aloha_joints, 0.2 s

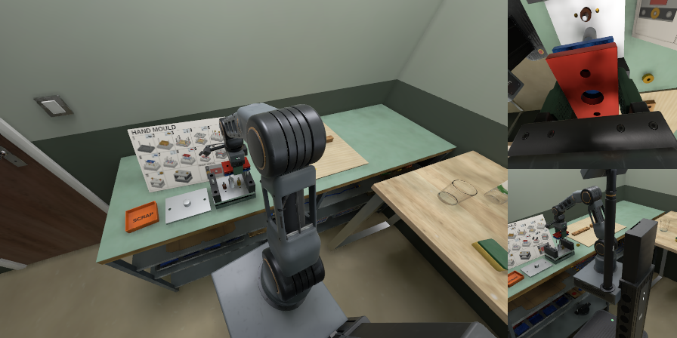R joints 5 15 109 1 56 -86, 472 -32 179, -1 1 -100, 99 -15 -1, 58. Torso joints 529. Base. Head -28 48. Camera 10 130 696, 59 -31 -74, -47 -88 0
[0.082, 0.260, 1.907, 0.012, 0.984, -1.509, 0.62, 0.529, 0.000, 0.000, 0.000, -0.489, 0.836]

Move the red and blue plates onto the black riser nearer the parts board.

[0.152, 0.256, 1.909, 0.008, 0.986, -1.577, 0.50, 0.529, 0.000, 0.000, 0.000, -0.488, 0.836]
